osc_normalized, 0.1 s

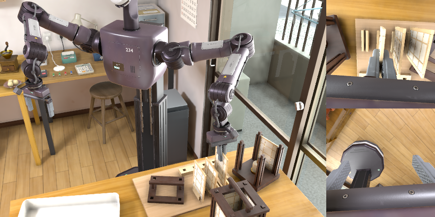R 451 -256 1077, 0 0 -100, 0 -100 0, 110. L 311 547 986, 11 13 -99, 69 -72 -2, 4. Base. Camera 1355 784 1879, -76 -37 -53, -43 90 -1

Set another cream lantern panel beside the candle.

[0.000, 0.000, 0.000, 0.000, 0.000, 0.000, -1.00, -0.003, 0.009, 0.115, -0.011, 0.023, -0.108, 1.00, 0.000, 0.000, 0.000]
